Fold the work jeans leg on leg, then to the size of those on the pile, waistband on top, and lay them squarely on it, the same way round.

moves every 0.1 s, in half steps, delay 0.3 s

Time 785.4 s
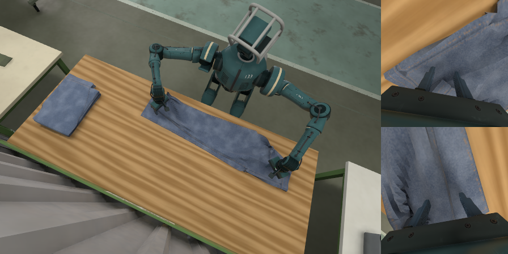C567 R470772399500600500435500424070e461722473 L641772304500600500460500592044e679693366

R500502500 L500502500
R500506500 L500506500
R498508501 L500510500
R498510501 L500512500
R498508499 L500510500
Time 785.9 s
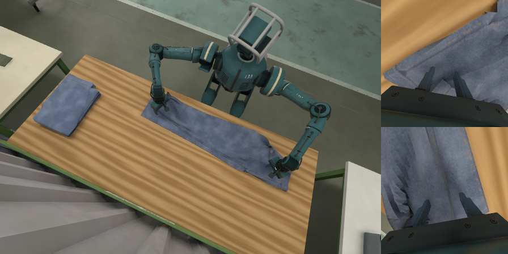C567 R470773399500600500435500424070e461722473 L642772304500600500460500592044e679693366

R499508498 L502508499
L507504502
R500502500 L514502507
L519500509
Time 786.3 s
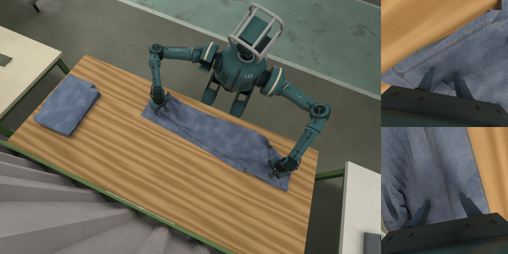C567 R469774399500600500435500424070e461722473 L642774304500600500460500592044e679693365

L523498510
L526498512
L528500513
R500502500 L530500513
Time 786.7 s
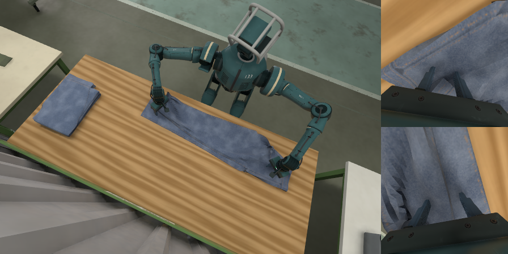C567 R470775399500600500436500424070e461722473 L645774306500600500460500592044e681694366

L533500514
L535498516
L536500518
L537500515
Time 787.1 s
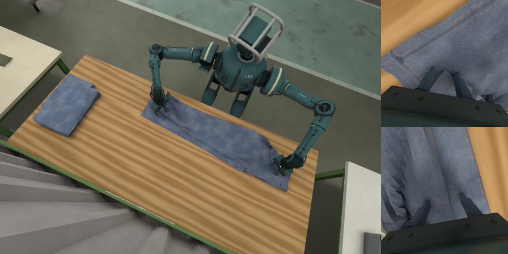C567 R469775399500600500435500424070e461723473 L652774309500600500460500592044e688694371

R500502500 L535500516
L538500517
L535500516
L535500516
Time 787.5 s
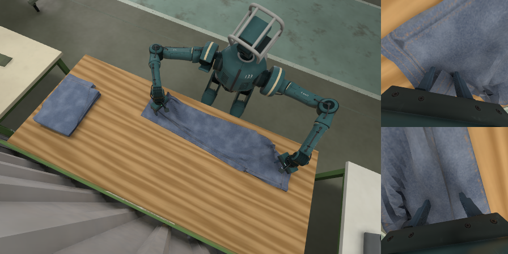C567 R469775399500600500435500424070e461723473 L659774312500600500460500591044e693695374

L533498516
L531498515
R500502500 L528500511
L528500511
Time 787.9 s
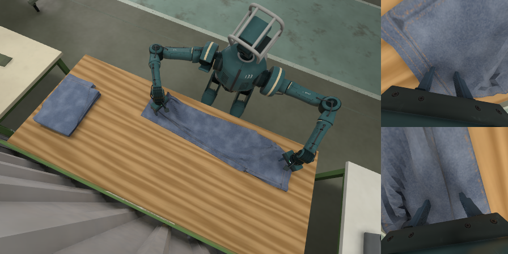C567 R470775399500600500435500424070e461723473 L667774315500600500460500591044e699698379

L526500512
L521500509
L517500508
hold
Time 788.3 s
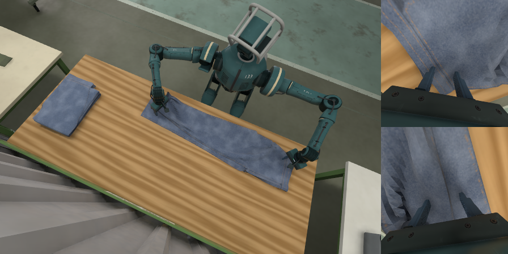C567 R470776399500600500435500424070e461723473 L673774318500600500460500591044e704701384

L502500501
hold
hold
R503502503500500500492 L499490498
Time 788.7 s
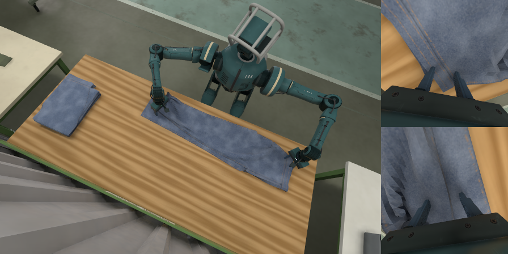C567 R470776399500600500435500424070e461723473 L676774319500600500460500591044e707703386

R503502505500500500485 L499478498500500500503
R504502507 L497468497
R504502507500500500486 L495464497
R506502507 L495460497
R505500505500500500492 L493458498
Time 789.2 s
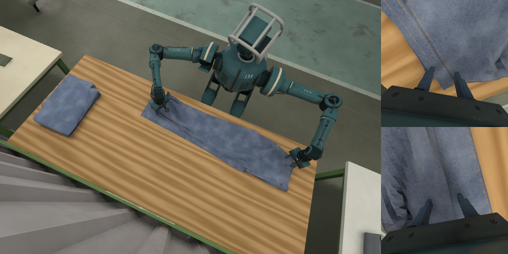C567 R470776399500600500435500424056e461723474 L676771319500600500460500591048e707702387

R506502507 L491456496
R506502507500500500492 L488454495500500500505
R506502507 L484454496501502502500
R503500505500500500492 L481458499499504504504
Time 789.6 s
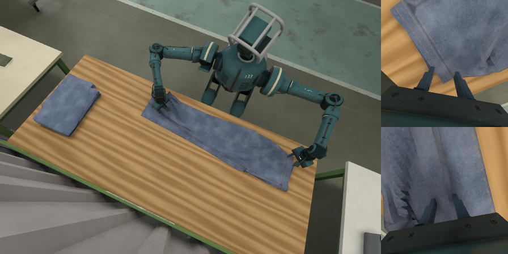C567 R471776401500600500435500424039e461723475 L674762319500600500460500591047e706700387

R503502505 L475458498497504505500
R506502507500500500491 L469458500497504505504
R506502507 L463460501498506507500
R506502507500500500493 L457462503498506507503
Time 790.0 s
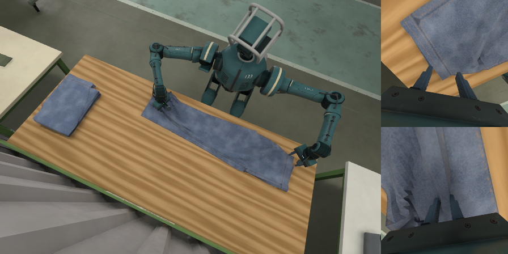C567 R472776402500600500436500424024e461723476 L671753318498600499461500592056e704696386

R506502507 L455466503498506507500
R504504509 L453468504500504506503
R504502507 L453472504500504506500
R506502507 L454476506497504505500
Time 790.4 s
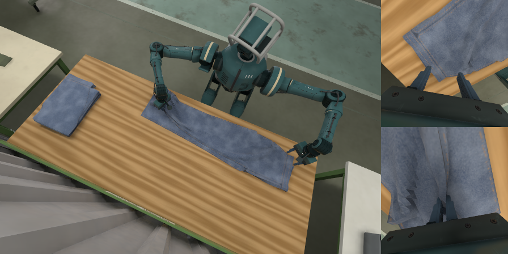C567 R474776403500600500436500424008e461723477 L662744318493600497465500594063e702692386

L456480505497504505500
L460482504499504504504
L466486505
L474490505499502502500
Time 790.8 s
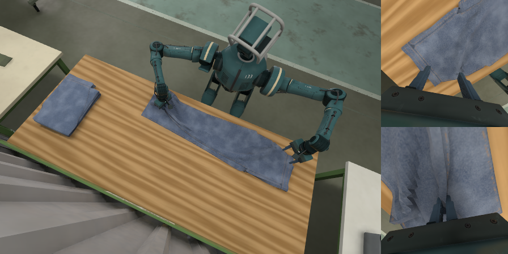C567 R475776405500600500436500424008e461723478 L652738319489599496468500595066e699688385

L484496502
R501502502
L500500500
hold
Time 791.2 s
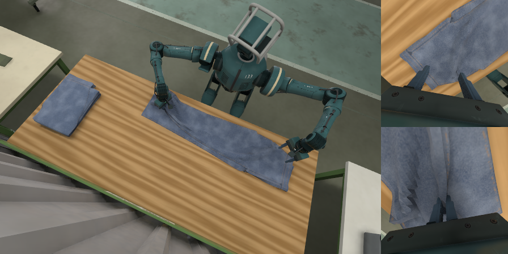C567 R475776405500600500436500424008e461723479 L646736320487599496470500595070e696685384

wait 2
R498498499
R497494495500498500500
R494490491500496500500
R493486489500496500495
R493484487500496500500
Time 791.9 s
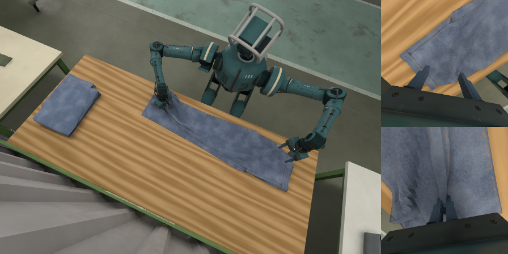C567 R475775405500600500436500424008e461722479 L646736320487599496470500595070e697685384

R492484486500496500500
R490488484500494500500
R487490483500494500500
R487494483498494501500
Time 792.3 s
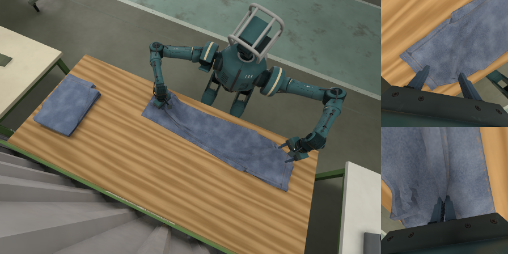C567 R473773403500600500438500422005e461722477 L646736320487599496470500595070e697685384

R485498483498492501500
R485500481500490500500
R487502481500492500500
R487502481501492502500
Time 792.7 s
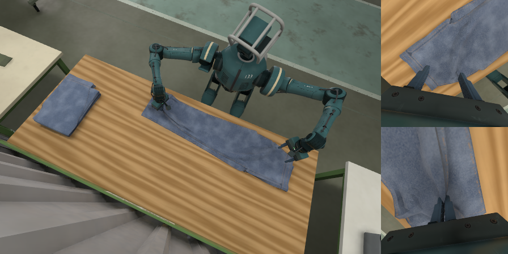C567 R471771399500600500441500419005e461722473 L646736320487599496470500595070e697685384

R485504481501492502500
R485504483500492500500
R486506485498492501500
R488506487498492501500
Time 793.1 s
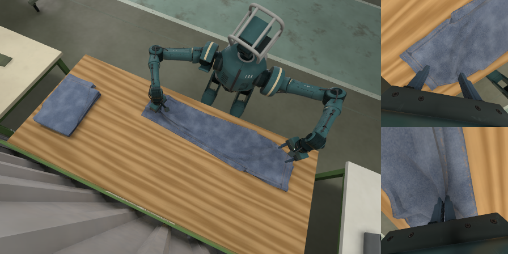C567 R468771395500600500446500416005e461722470 L646736320487599496470500595070e697685384

R490506486500494500500
R491506488500496500500
R492506492501496502500e500494492
R495504495
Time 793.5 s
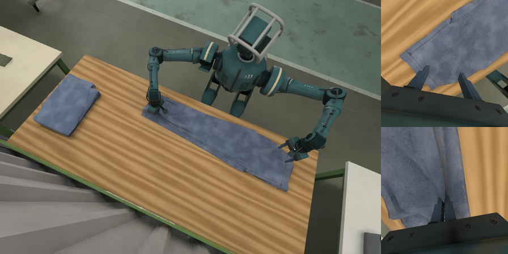C567 R465772392500600500452500412005e461723467 L646736320487599496470500595070e697685384

hold
hold
hold
R499500498
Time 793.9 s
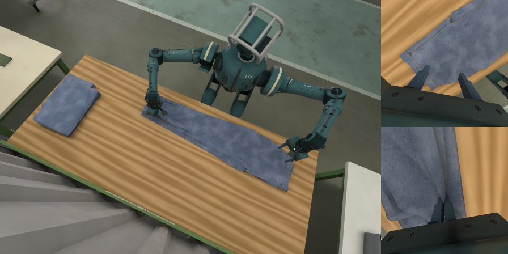C567 R464773390500600500454500411005e461722465 L646736320487599496470500595070e697685384

R498502494
R498504492
R498504492499500498515
R497502490499500498508
R495500489500500500518
R495498489
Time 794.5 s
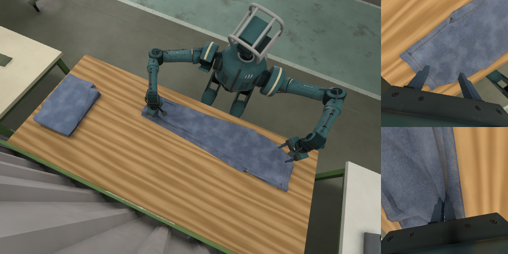C567 R463774389500600500454500411005e461722464 L646736320487599496470500595070e697685384

R495498489500500500520
R495498489
R495500489500500500515
R495500487
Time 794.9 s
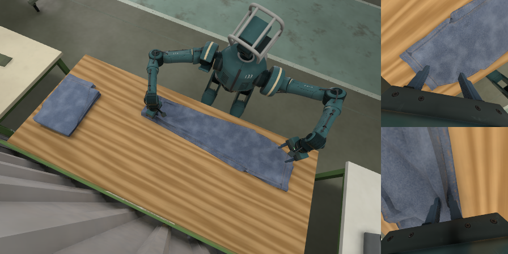C567 R463774387500600500454500411025e462722462 L646736320487599496470500595070e697685384

R495500487499500502516
R493500489
R496498491500500500500
hold
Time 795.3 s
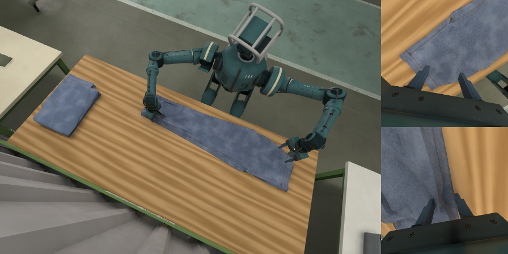C567 R461774384501600500454500411048e462722459 L646736320487599496470500595070e697685384

R499500498
hold
hold
hold
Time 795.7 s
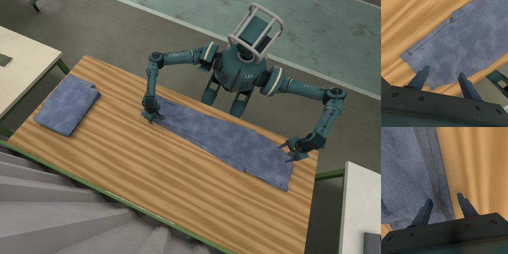C567 R461773382500600500454500411061e462722457 L646736320487599496470500595070e697685384

R498486501500506500500
R499472502500512500503
R497462505500516500500
R497460505500520500500
R497460505500522500500
R498464507500524500500
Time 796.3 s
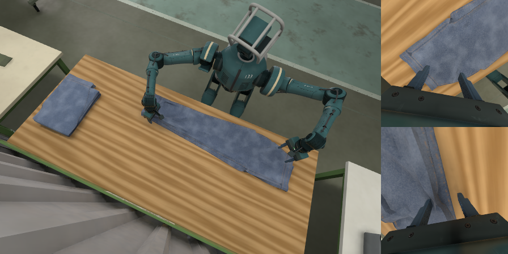C567 R460771383500600500450500413064e462722457 L646736320487599496470500595070e697685384

R496474509500524500500
R496484509499526498500
R497492511501528498500
R495496514501530498503
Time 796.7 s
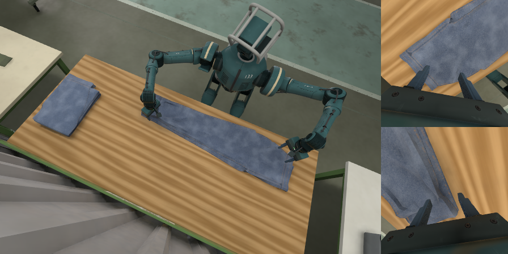C567 R460762384500600500435500424064e462719459 L646736320487599496470500595070e697685384

R495496514501530498500e499494513
R496498516501532498500e498494517
R496496516501532496500
R494496518501534496500
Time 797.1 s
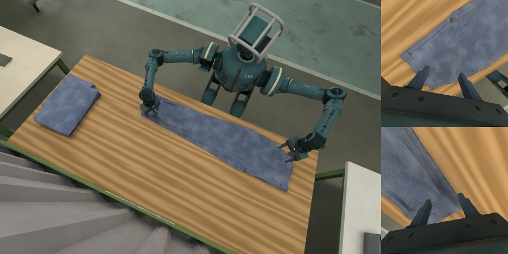C567 R459760386501600500422501437067e462719460 L646736320487599496470500595070e697685384

R494498518501534498500
R494498518499532498500
R495498520499532496500
R495498522501534496500
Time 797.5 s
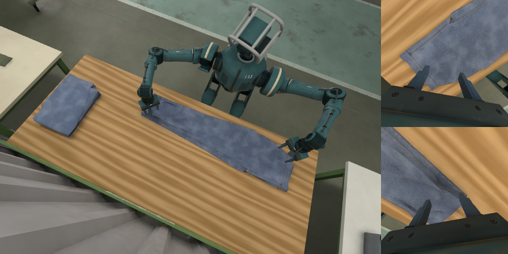C567 R458759390504600500410504458067e461718463 L646735320487599496470500595070e696685384

R493498520501534498500
R493498520501532498503
R493498522501530496500
R495498522501530496500
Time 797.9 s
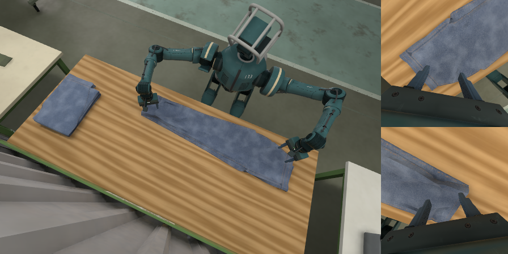C567 R457759394506600499402506481067e461719468 L646736320487599496470500595070e696685384

R495500520501528498500
R493500520499526498500
R495500520499526498500
R495500520501524498500
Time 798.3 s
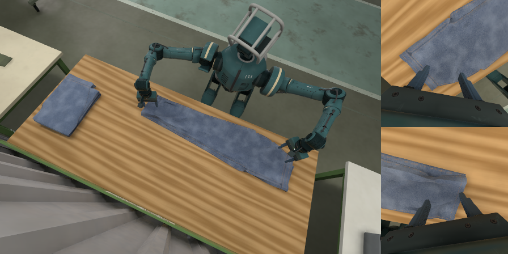C567 R455758399509600498400509505070e461719473 L646736320487599496470500595070e696685384

R494500518501522498500
R494500516501520498500
R496498516499518498500
R497500513499514498500
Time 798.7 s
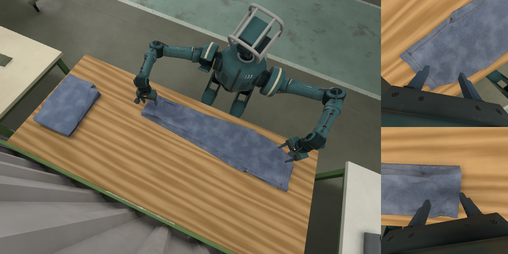C567 R454758403510599497403510524070e461720477 L646736320487599496470500595070e696685384

R498500507500508500500
hold
R500500500
hold
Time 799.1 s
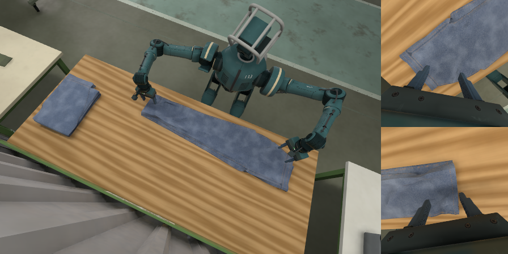C567 R453758406511599495408512536070e461720481 L646736320487599496470500595070e696685384

hold
R501504502
R499510502
R499516502
R499522502
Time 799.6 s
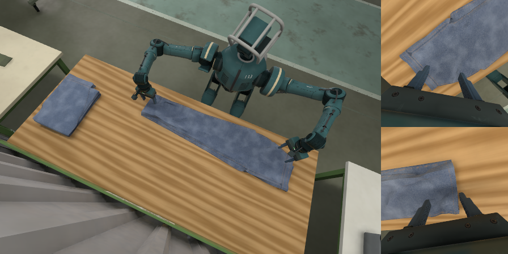C567 R453758406510599495408511537070e461720481 L646736320487599496470500595070e696685384

R499528502
R497532503
R497534503
R497536503
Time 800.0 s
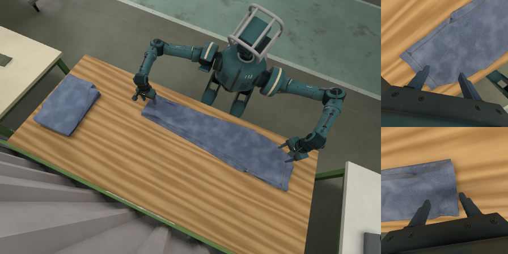C567 R453762407510599495408511537070e461720482 L646736320487599496470500595070e696685384

R497536503
R497532503
R499528504
R499524502
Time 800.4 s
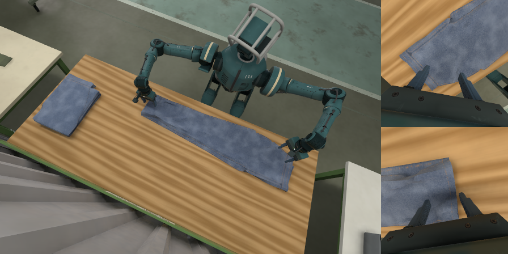C567 R452770408510599496408511537070e462722483 L646736320487599496470500595070e696685384

R499520502
R498512501
R500506500
hold
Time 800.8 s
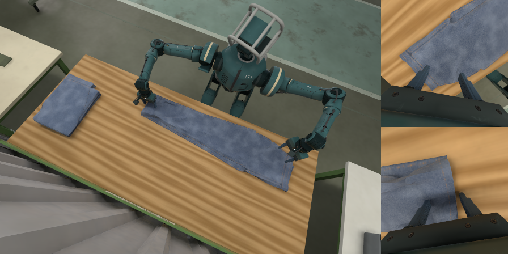C567 R452775408510599495408511537070e462723484 L646736320487599496470500595070e696685384

hold
R502504499502500499494
R506504498502500499488
R510504497
R511504495500500500493
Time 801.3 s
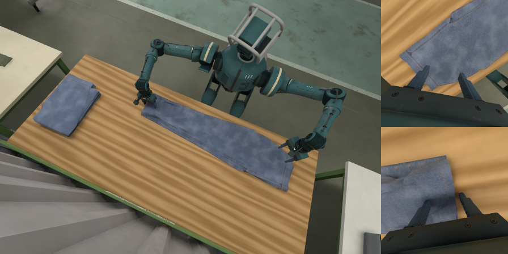C567 R452776408510599496408511537070e462723484 L646736320487599496470500595070e696685384

R509504496499500498500
R509502496499500496492
R510502497
R510502497499500496494
